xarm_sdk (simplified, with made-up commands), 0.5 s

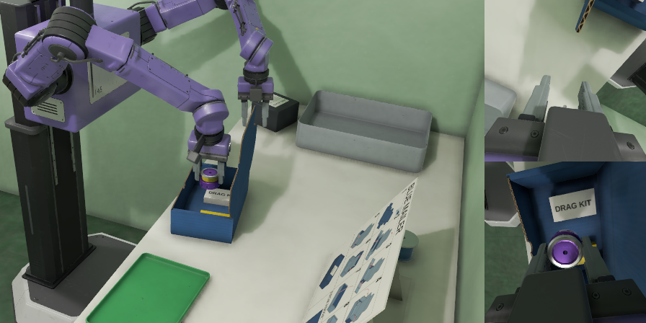R 504 -139 872, -4 20 -98, 97 22 0, 49. L 519 114 916, 5 1 -100, -92 -39 -5, 44. Base. Camera 1028 -1306 1670, -30 81 -51, 92 39 7
right.set_servo_cartesian([504.4, -139.2, 871.9, 179.8, -11.8, 102.9])
right.set_gripper_position(439)
left.set_servo_cartesian([519.0, 113.5, 916.1, -177.1, -0.7, -67.2])
left.set_gripper_position(402)
base.move(0.0, 0.0, 0.0)

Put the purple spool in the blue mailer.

right.set_servo_cartesian([504.5, -139.2, 797.3, 179.8, -11.9, 102.8])
right.set_gripper_position(415)
left.set_servo_cartesian([519.0, 113.8, 916.0, -177.1, -0.8, -67.2])
